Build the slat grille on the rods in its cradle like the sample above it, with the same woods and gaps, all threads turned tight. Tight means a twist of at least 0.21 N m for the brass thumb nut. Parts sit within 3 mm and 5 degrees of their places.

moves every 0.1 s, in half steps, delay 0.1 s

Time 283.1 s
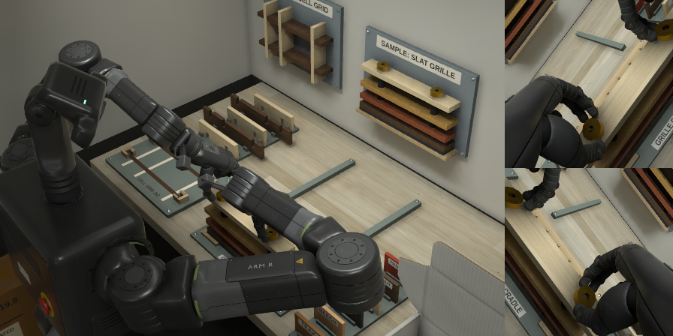C537 R494762536500600501548499588023t517528624i524565625m507567626r490542556l478542551e525705447 L468762569500600500403500475028t515475624i524433626m506432625r490460566l478461560e390706622

R502498498498494500500t500499500i500502500m500502500 L500498498500506500500m500505500
R500498498500492500500t500498500i500502500m500502500 L500498498500510500500t500496500i499501500m500499500
R498498498500486500500t499495500i500505500m500504500r500499502l500499502 L498498498500518500500t500498499i499503499m500502499
R498500498500470500500t498494500i500504500r500499504l500499503 L498498500500532500500t501490497i499506498m500505498r500499498l501499498
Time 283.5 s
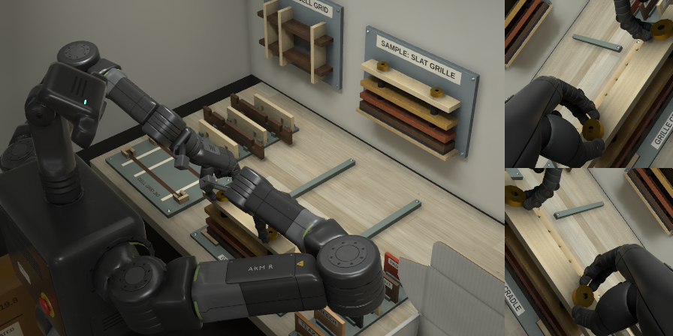C537 R495762536501600500543499590028t517526624i524568625m507569626r490542556l478542551e525705445 L468762569500600500402500481024t515473624i524435626m506433626r490460566l478461560e389706622

R498500500500452502500t498496500l501498505e496500468 L498500500500548500500t501483495i499510497m500509497r500500497e482504503
R498498498498436502500r500499506l501499503 L498498500500566500500t501481495i499511497m500510497r500500497l501500497
R500496498500426500500l501498503 L498498500500576500500m500509497r500500497l501500497
R500498500502422500500r500500504l501499503e497502482 L498498500498580500500t501481494r500500497e484500503
